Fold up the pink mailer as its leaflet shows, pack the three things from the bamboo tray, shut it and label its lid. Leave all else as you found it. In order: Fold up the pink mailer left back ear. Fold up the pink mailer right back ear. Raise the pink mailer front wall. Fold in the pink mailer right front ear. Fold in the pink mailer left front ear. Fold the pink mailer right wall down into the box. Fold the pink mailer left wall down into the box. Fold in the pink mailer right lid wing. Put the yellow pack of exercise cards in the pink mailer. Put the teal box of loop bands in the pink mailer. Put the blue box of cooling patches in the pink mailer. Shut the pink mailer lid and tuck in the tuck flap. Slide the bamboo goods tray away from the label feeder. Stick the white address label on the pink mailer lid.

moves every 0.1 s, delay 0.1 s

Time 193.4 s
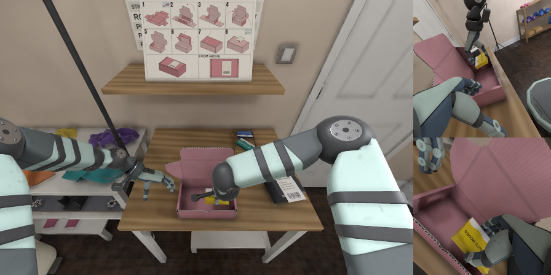C542 R509640325500600491501509600052t513508605i518572606m503572605r490572602e559549301 L456637323511594468406500467081t513511603i517411604m503411605r489410602e418539289 E500542

R491537509
R499542501t500533492m501490498
R502539499
R502531499
R502522499
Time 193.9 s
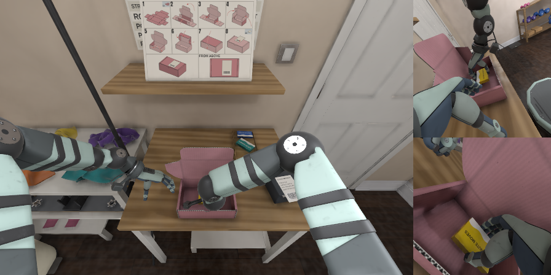C542 R503657330500600500500500600052t513508605i518572606m504572605r490572602e549562305 L457637323511594468406500467081t513511603i517411604m503411605r489410602e418539288 E500542

R501513498
R501505499
R501501499
hold
hold
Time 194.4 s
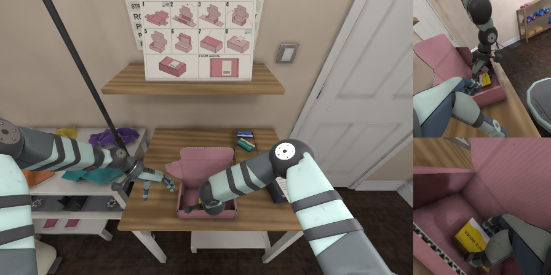C542 R503664331500600500500500600052t513508604i518572606m504572605r490573602e548567306 L456637323511594468406500467081t513511603i517411604m503411605r489410602e418539289 E500542

Rt500517498i499490499m500495499r500498500
Rt500501500i500500501m500500501r500500501
Rt500499500i500501500m500501500r500501500
Rr500501500
Ri500501500m500501500
Rt500499500i500501500m500501500r500502500
Rt500496500i500505500m500505500r500505500
Rt500491500i500508500m500508500r500508500
Ri500508500m500509500r500509500
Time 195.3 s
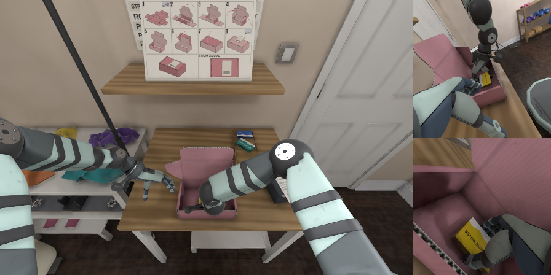C542 R503664330500600500500500600061t513503604i518577606m504577605r490577603e548567306 L456637323511594468406500467081t513511603i517411604m503411605r489410602e418539288 E500542

Rt500495500m500505500r500505499
Rt500499500i500501500m500501500r500501499
Ri500498500m500498500r500499500
R501491498t500501500r500499500
R500477498e506488499
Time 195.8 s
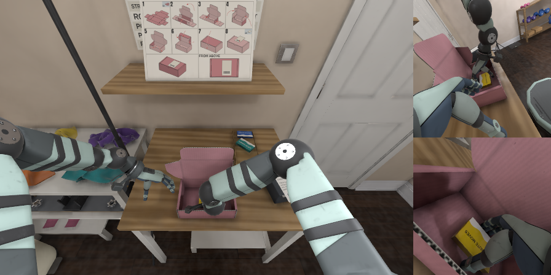C542 R504663330500600500500500600073t512497604i518582606m504582606r490583602e548566306 L456637323511594467406500467081t513511603i517411604m503411605r489410602e418539288 E500542

R500467498e508479497
R501464497e506474495
R501463497e507475494
R501463497
R509470490496500500500
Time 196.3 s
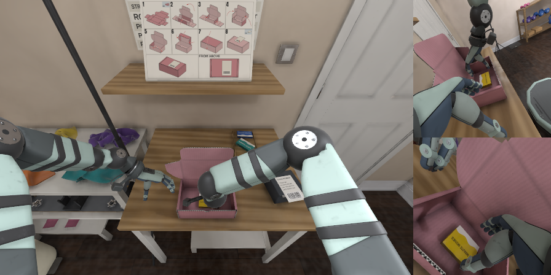C542 R503647330500600500500500600072t513497604i518581606m504582606r490582602e551557304 L457637323511594468406500467081t513511603i517411604m503411605r489410602e418539289 E500542

R525480478490500500500
R538488470485500500500
R544492468483500500500
R547493475485500500500
R550495485489500500500e558503483
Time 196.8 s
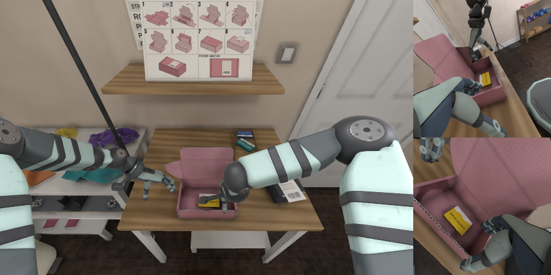C542 R521638316500597477501523597072t513497604i518581606m504581606r490582602e573547298 L456637323511594467406500467081t513511603i517411604m503411605r489410602e418539289 E500542

R554496494493500500500
R555497500495500500500
R555497504496500500500
R554498504496500500500
R553498510498505499500
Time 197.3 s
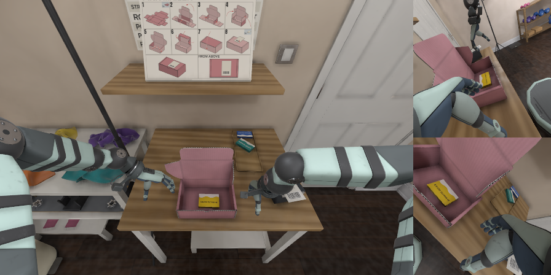C542 R546637316500595468501532595072t513497604i518581606m504581606r490582602e597550287 L456637323511594467406500467081t513511603i517411604m503411605r489410602e418539289 E500542

R549499520502513497500e521511483
R547500529505520496500
R545501531506523495500
R545500531506523495500
R545500530507523495500
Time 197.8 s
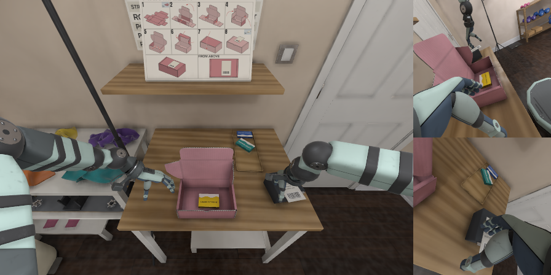C542 R572637328496596473530527592072t513497604i518581606m504581606r490582602e609554277 L456637323511594467406500467081t513511603i517411604m503411605r489410602e418539289 E500542

R546500530507523496500
R545500530506523496500
R545500530506523495500
R545500530506523495500e490507514
R544500530507522495500e488510517
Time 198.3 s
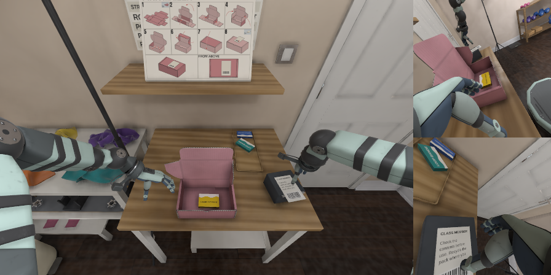C542 R598638347495599487569513571072t513497604i518581606m504581606r490582602e606556281 L456637323511594468406500467081t513511603i517411604m503411605r489410602e418539289 E500542

R545500530507523496500
R545500530507523496500
R545500530506523495500
R534500524505517496500
R516499512503508498500
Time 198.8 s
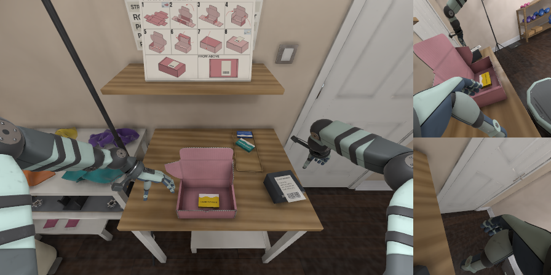C542 R619638361499600498591502542072t513497604i518581606m504581606r490582602e598561290 L456637323511594468406500467081t513511603i517411604m503411605r489410602e418539289 E500542

hold
hold
hold
hold
hold
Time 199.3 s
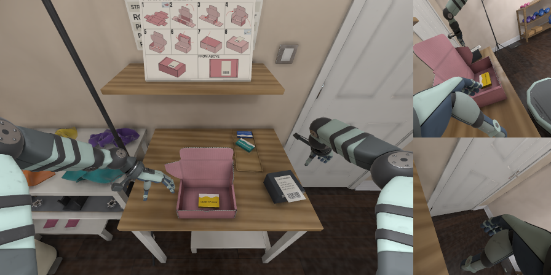C542 R621638363500600500592500538072t513497604i518581606m504581606r490582602e595563293 L456637323511594468406500467081t513511603i517411604m503411605r489410602e418539289 E500542

R498500500
hold
hold
R499499498
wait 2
L501499499 B500500501
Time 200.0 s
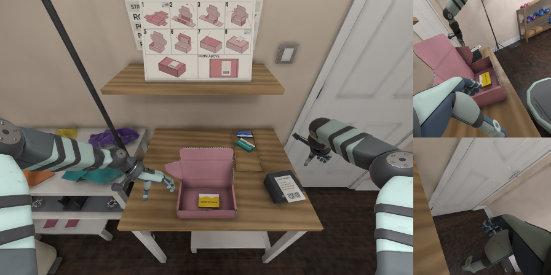C542 R621638363500600500592500539072t513497604i518581606m504581606r490582602e595563293 L456637323511594468406500467081t513511603i517411604m503411605r489410602e418539288 E500542

L502499499500501500500 B501500503
L503500498 B502500505
L505500498500502500500 B503499507
L506500499500502500500 B504499509
L508499499500502500500 B504499511
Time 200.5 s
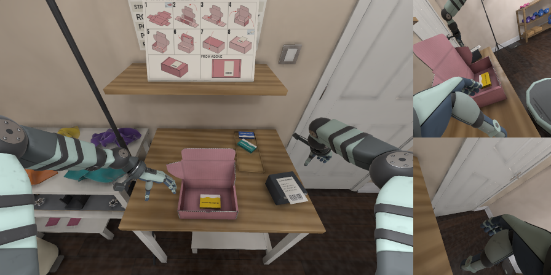C542 R621638364500600500592500539072t513497604i518581606m504581606r490582602e595563293 L459637323510594467405500469081t513511603i517411604m503411605r489410602e419539289 E500542

L508499498500502500500 B505499513
L509499497500503500500 B505499515
L510500497500503500500 B506499516
L511500497500503500500 B506499516
L511499497501504500500 B506499517
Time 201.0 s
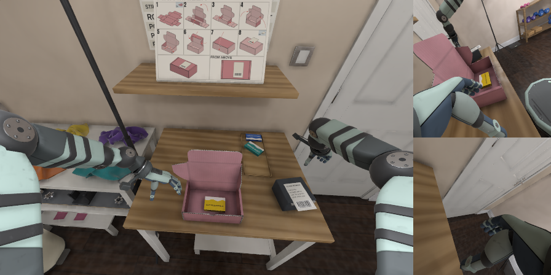C542 R621638363500600500592500539072t513497604i518581606m504581606r490582602e595563292 L463637322509594466404499473081t513511603i517411604m503411605r489410602e422539291 E500542

L512499497501504500500 B506499518
L512499496500504499500 B507498518
L511500496500503499500 B507498518
L511500497500503500500 B507499517
L511500496500503500500 B506499517
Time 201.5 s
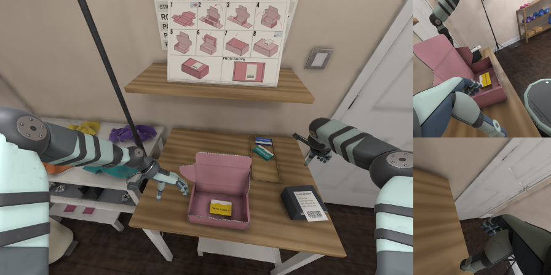C542 R621638363500600500592500539072t513497604i518581606m504581606r490582602e595563293 L470637321507594466402500480081t513511603i517411604m503411605r489410602e426539292 E500542

L510499496500504500500 B506499516
L509499496500503500500 B505499515
L508499497500503500500 B505499513
L507500497500502500500 B504499512
L506499497500502500500 B504499510
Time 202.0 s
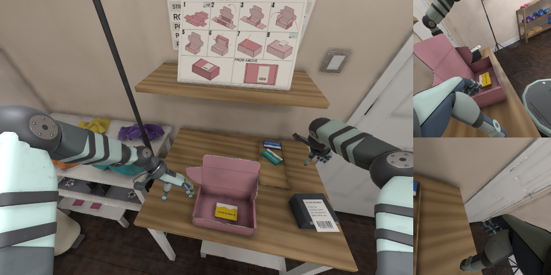C542 R621638363500600500592500539072t513497604i518581606m504581606r490582602e595563293 L475637319505594466401500486081t513511603i517411604m503411605r489410602e430539293 E500542

L505499497 B503499508
L503499497500501500500 B503499506
L502500498 B502500504
hold
hold
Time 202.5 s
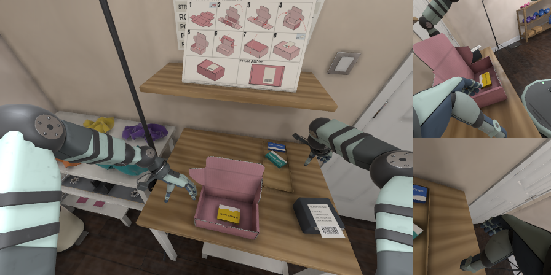C542 R621638363500600500592500539072t513497604i518581606m504581606r490582602e595563293 L477637319504594465401500487081t513511603i517411604m503411605r489410602e431539294 E500542

hold
hold
hold
hold
hold
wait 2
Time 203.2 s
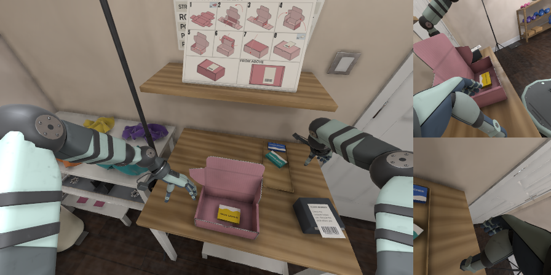C542 R621638363500600500592500539072t513497604i518581606m504581606r490582602e595563293 L477637319504594466401500487081t513511603i517411604m503411605r489410602e431539294 E500542

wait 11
R499513498
R500527498
R500535498
R500532498
R500520498
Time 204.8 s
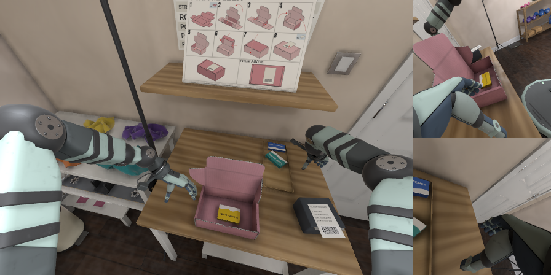C542 R621649363500600500592500539072t513497604i518581606m504581606r490582602e594570295 L477637319504594465401500487081t513511603i517411604m503411605r489410602e431539294 E500542

R499507498
R499499498501501500500
hold
hold
hold
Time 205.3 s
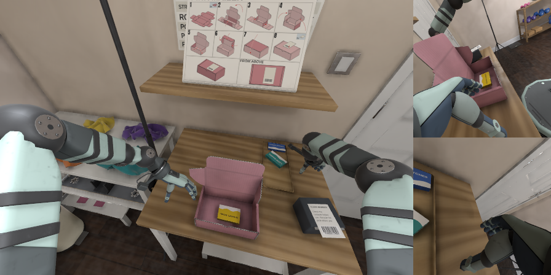C542 R621653363500600500593500538072t513497604i518581606m504581606r490582602e594571295 L477637319504594466401500487081t513511603i517411604m503411605r489410602e431539294 E500542

hold
hold
R499498498
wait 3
L500499499 B500500501
L502499498500501500500 B501500504
L505500497500502500500 B503500507
L507500497500502500500 B504499511
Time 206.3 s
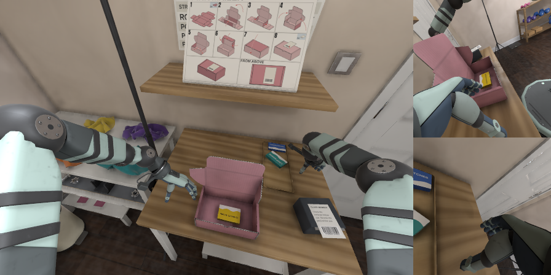C542 R621653363500600500593500538072t513497604i518581606m504581606r490582602e594571295 L477637319504594465401500487081t513511603i517411604m503411605r489410602e431539294 E500542

L509500497500503500500 B506499515
L511500495500504500500 B507499518
L513500494500504500500 B507499520
L513500494500504500500 B507499522
L514499493500504500500 B508499522
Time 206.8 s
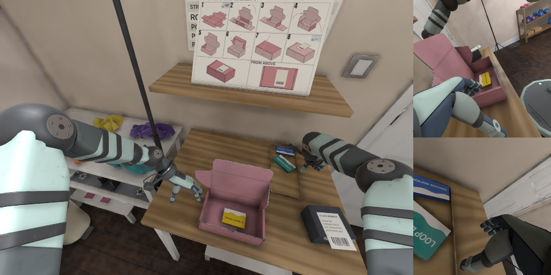C542 R621653363500600500593500538072t513497604i518581606m504581606r490582602e593571296 L483638317501594465400499494081t513511603i517411604m503411605r489410602e436539295 E500542

L513499493500504499500 B508498522
L513499493500504499500 B508498521
L512499493500504500500 B507499520
L510499493500504500500 B507499518
L507500495500503500500 B505499515
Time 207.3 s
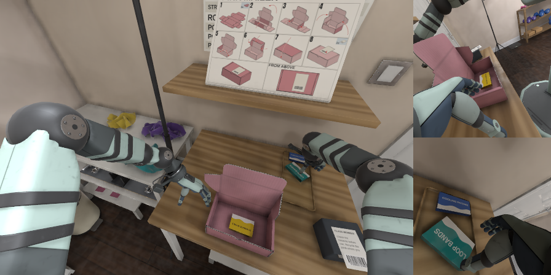C542 R621653363500600500593500538072t513497604i518581606m504581606r490582602e593571295 L490637314499594465400499501081t513511603i517411604m503411605r489410602e441539295 E500542

L505500496501502500500 B504499511
L504499497 B502500506
hold
hold
hold
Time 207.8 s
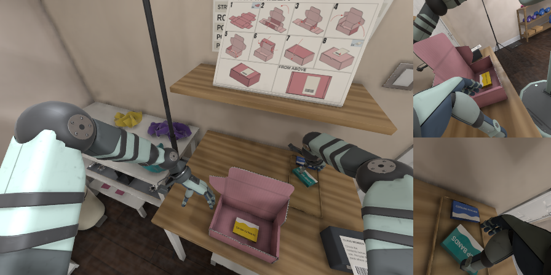C542 R621653363500600500593500538072t513497604i518581606m504581606r490582602e594571294 L493637313498594466400499504081t513511603i517411604m503411605r489410602e443539296 E500542

hold
L499500499
R499499499
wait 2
R499512501
R498524503
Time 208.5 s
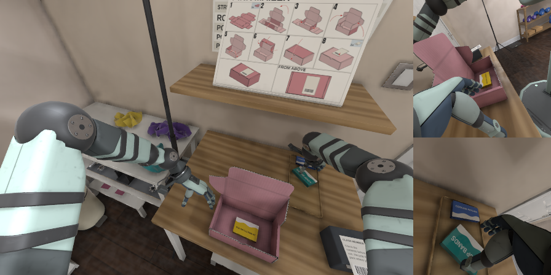C542 R621655363499600500593500538072t513497604i518581606m504581606r490582602e593573295 L493637313498594466400499504081t513511603i517411604m503411605r489410602e443539296 E500542

R498528502
R499522500
R499512498
hold
hold
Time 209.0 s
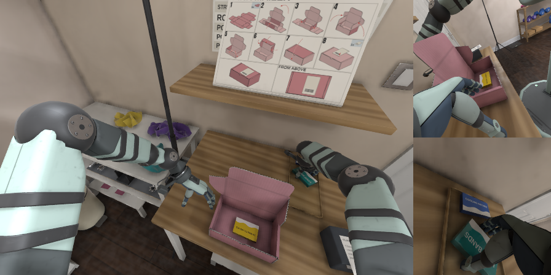C542 R621664364500600500593500538072t513497604i518581606m504581606r490582602e590580297 L492637313498594466400499504081t513511603i517411604m503411605r489410602e443539296 E500542

hold
Rt500502500m500499500r500498500
Rt500505500i500496500m500495500r500495500
Rt500509500i500493500m500492500r500491500
Rt500510500i500490500m500490500r500490500
Rt500511500i500490500m500489500r500489500
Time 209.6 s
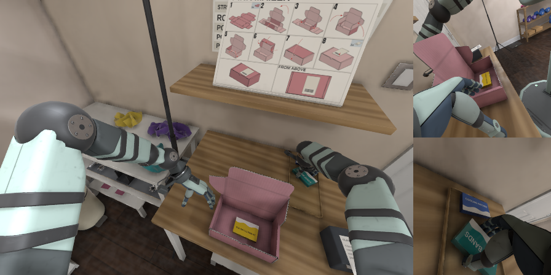C542 R621664364500600500593500538060t513503605i518576606m504576606r490576602e590580297 L493637313498594466400499504081t513511603i517411604m503411605r489410602e443539296 E500542

Rt500505500i500491500m500495500r500495500
Rt500505500i499500500m500499500r500499500
Rt500518499i499495500m500497499r500499500
Rt501531495i499488499m500494499r500497500
Rt502533493i500484498m500491498r500496500
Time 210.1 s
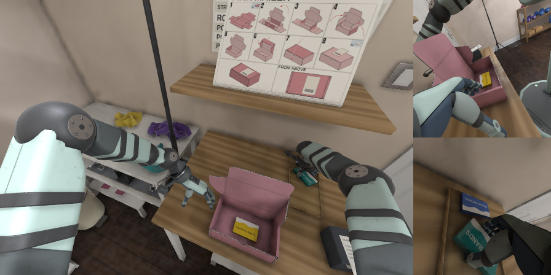C542 R621664364500600500593500538052t513507605i517572606m504571606r490571602e590580297 L493637313498594466400499504081t513511603i517411604m503411605r489410602e443539296 E500542

R499497499i500482498m500489498
R499487498
R498475495500499499500r500495500
R495469488500495499500t500531493
R491470480500490500500
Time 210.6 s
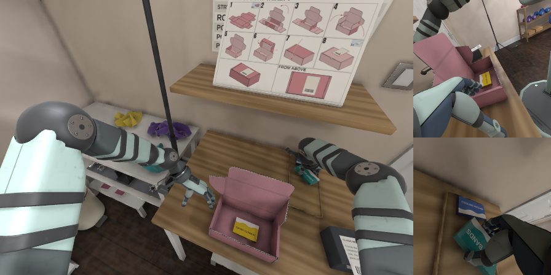C542 R620658363500600500592500539050t514509605i517572606m503571606r489571602e591576296 L492637312498594466400499504081t513511603i517411604m503411605r489410602e443539295 E500542

R487474470500484500500
R483478463500479500500
R480480458500478500500e538483455
R480481457500479500500e535492453
R480481457500481500500e530498454
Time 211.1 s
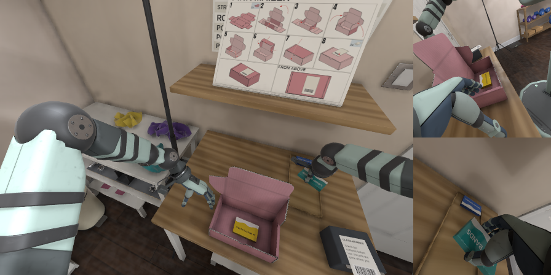C542 R613646346501600501575499566050t514509605i517572606m503571606r489571602e610561278 L492637313498594466400499504081t513511603i517411604m503411605r489410602e443539296 E500542

R481481457499483500500e526504454
R481481457499483501500
R483483460499484501500t499531492r501495499
R489488474500490500500
hold
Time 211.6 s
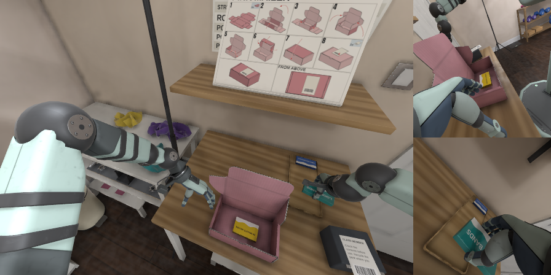C542 R604637325500600501551499586050t513509605i517571606m503571606r490571602e625567251 L492637313498594466400499504081t513511603i517411604m503411605r489410602e442539297 E500542

hold
hold
hold
hold
R500498497
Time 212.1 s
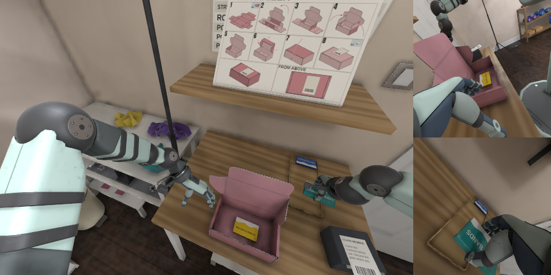C542 R604637325500600500551500586050t512509604i517571606m503571606r490571602e625567250 L492637313498594466400499504081t513511603i517411604m503411605r489410602e443539296 E500542

hold
hold
R499499499
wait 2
R499499500
R498499502 L498499500 B499500498
R496499504500499500500 L496499501500499500500 B498500496
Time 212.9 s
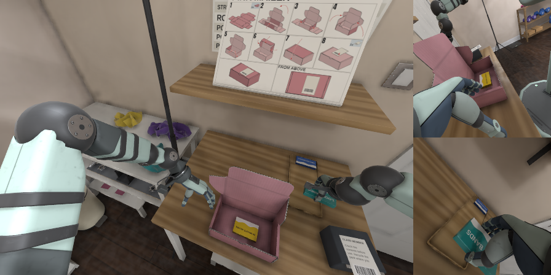C542 R604637325500600500551500586050t512509604i517571606m503571606r490571602e625567250 L492637313498594466400499504081t513511603i517411604m503411605r489410602e443539296 E500542

R494498506500498500500 L494500501500498500500 B497501493
R493498508500498500500 L493500501500498500500 B496501491
R491498511500498500500 L492499503500498500500 B496501489
R490498513500497500500 L491499504500498500500 B495501487
R488499516500497500500 L490500504500497500500 B494501485
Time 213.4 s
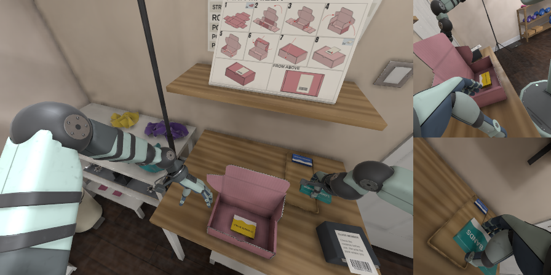C542 R601637330500600500548500588050t512509604i517571606m503571606r490571602e622562256 L490637315499594465400499501081t513511603i517411604m503411605r489410602e441539296 E500542

R487499517501497500500 L489500504500496500500 B493502483
R485498518501496500500 L488499504501496500500 B492502482
R484498520500496500500 L487499505501496500500 B491502480
R482498522500496500500 L486499505500496499500 B491502479
R482499522500495500500 L485499506500496500500 B491502477
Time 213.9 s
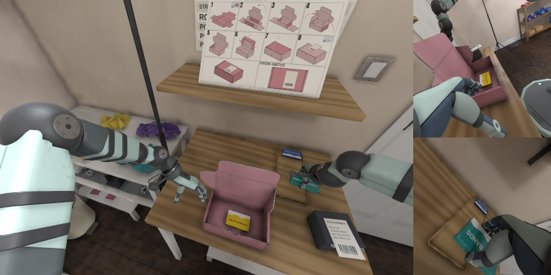C542 R594637340500600500543500591050t512509604i517571606m503571606r490571602e616557267 L484637318501594466400499494081t513511603i517411604m503411605r489410602e436539295 E500542

R481499523500495500500 L484500506500495500500 B490502477
R480499523501495500500 L484500505500495500500 B490502476
R478498523501495500500 L483499504500495500500 B490502475
R478498523500495500500 L483499504500495500500 B490502475
R477498523500495500500 L483500505500495500500 B490502476
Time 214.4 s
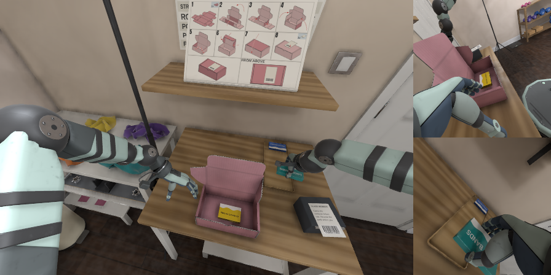C542 R585637351500600500535500594050t512509604i517571606m503571606r490571602e609555277 L477637320504594466401499486081t513511603i517411604m503411605r489410602e431539294 E500542

R477499523501495500500 L483500505500495500500 B490502476
R477499522501495500500 L484499504500496500500 B490503476
R478499520500496499500e480505520 L484499504500496500500 B490503476
R478498519500496500500e480505518 L484499503501496500500 B490502477
R479499518500496500500e480505517 L484499503501495500500 B490502478
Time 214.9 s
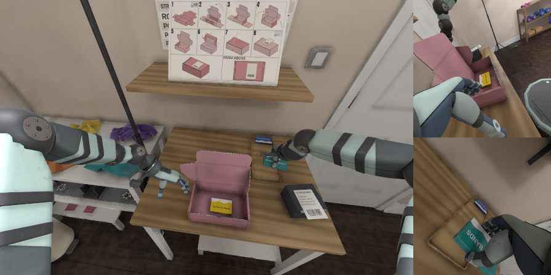C542 R572637364500600500526500597050t512509604i517571606m503571606r490571602e597556288 L468637323507594466403499477081t513511603i517411604m503411605r489410602e426540292 E500542

R480499517501496500500 L486499502500496500500 B491502479
R481498516501496500500 L487499502500496500500 B492502480
R482499514500496500500 L488500501500496500500 B493501482
R484499513500497500500 L489500501500497500500 B493501484
R486499510501497500500 L490500501500498500500 B494501486
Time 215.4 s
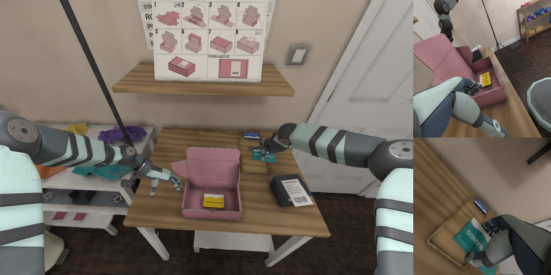C542 R563637373500600500520500598050t512509604i517571606m503571606r490571602e589557295 L462637325510594467404499470081t513511603i517411604m503411605r489410602e422540291 E500542

R488499508 L492499500500498500500 B495501487
R489498507500498500500 L493499500500498500500 B496501489
R492499506 L495499500500498500500 B497501492
R494499504500499500500 L496500500 B497501494
R497499501 L497500499
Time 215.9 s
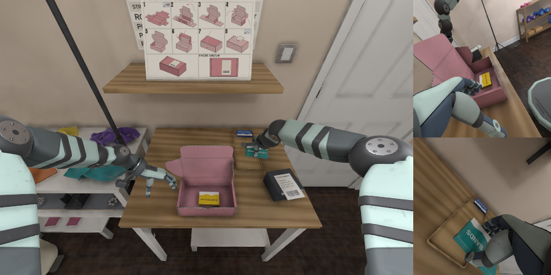C542 R557637378500600500516500599050t512509604i517571606m503571606r490571602e583558298 L457637326511594468406499467081t513511603i517411604m503411605r489410602e419540290 E500542

hold
hold
R500499499
hold
hold
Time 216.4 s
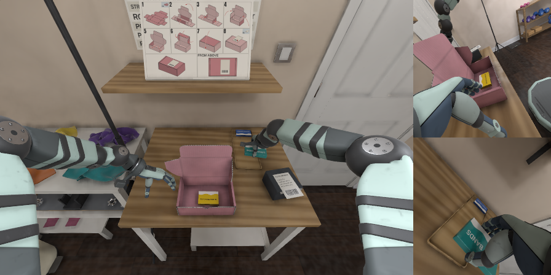C542 R556637378500600500516500599050t512509604i517571606m503571606r490571602e583558298 L457638326511594467406499466081t513511603i517411604m503411605r489410602e419540290 E500542

R500499495
R499499476498499500500
R499499456496498500500
R499499445495497500500
R498499444495497500500
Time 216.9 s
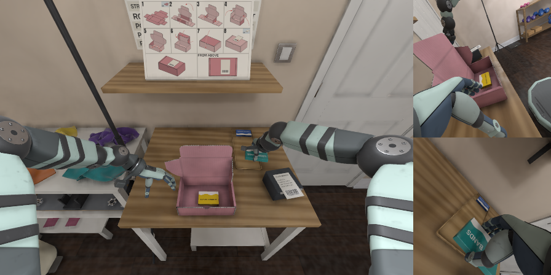C542 R556637369500600498514502599050t512509604i517571606m503571606r490571602e587555295 L457638325511594467406499467081t513511603i517411604m503411605r489410602e419540289 E500542

R497499444495497501500t501531493r499495500
R497500445495496501500e521496483
R498500445495496500500e519498484
R497500445495497500500
R490499446495497500500
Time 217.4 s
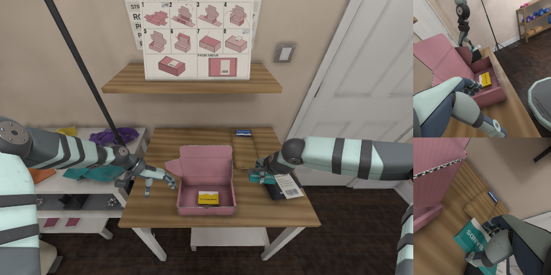C542 R555637341500599490508510599050t512509604i517571606m503571606r489571602e599551285 L457638326511594467406499467081t513511603i517411604m503411605r489410602e419540290 E500542

R481500451495497500500
R466501465498497500500
R454501479501497500500
R446502488503497500500e447493531
R445502493504498500500e442496528
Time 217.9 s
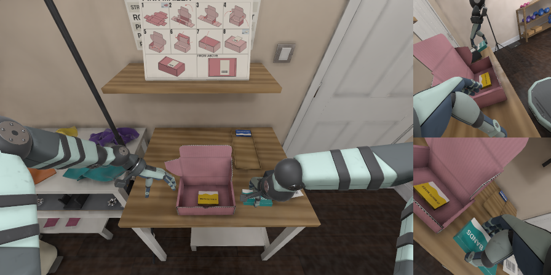C542 R539638320500599486502514599050t512509604i517571606m503571606r489571602e586545292 L457638326511594467406499467081t513511603i517411604m503411605r489410602e419541290 E500542

R447502500504498500500e442499523
R451502508504498501500
R457502517505499501500
R463503524505500500500
R467504528505500500500
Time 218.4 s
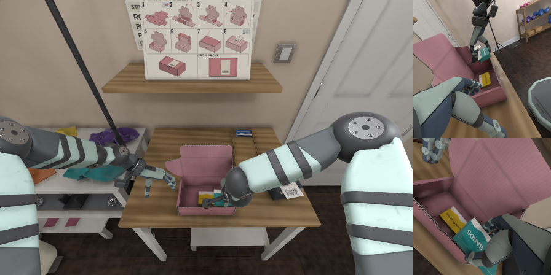C542 R514639324500600494499506600050t512509604i517571606m503571606r489571602e560546300 L457638326511594468406499467081t513511603i517411604m503411605r489410602e419540290 E500542

R470508527505500501500
R480522519
R491534510502500500500e486530510
R498537503e491531509
R500532500e494527507
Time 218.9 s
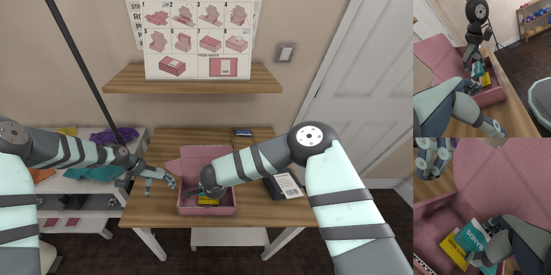C542 R503650335500600500499500600050t512509604i517571606m503571606r489571602e550558304 L457638326511594468406500467081t513511603i517411604m503411605r489410602e419540290 E500542

R501524499
R501517498
R501509498
hold
hold
